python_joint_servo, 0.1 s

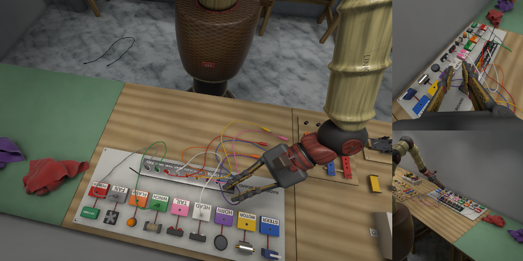R joints -29 49 15 79 -67 56 -45, 740 158 153, 44 -63 -64, -83 -56 -1, 24. Torso joints 285. Base. Camera 817 70 680, -41 -9 -91, -18 98 -1
arm.servo_j([-0.513, 0.855, 0.267, 1.376, -1.167, 0.978, -0.787])
arm.gripper.move(0.024)
torso.move(0.285)
base.move(0.000, 0.000, 0.000)

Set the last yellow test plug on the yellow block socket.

arm.servo_j([-0.520, 0.838, 0.208, 1.352, -0.791, 1.044, -0.867])
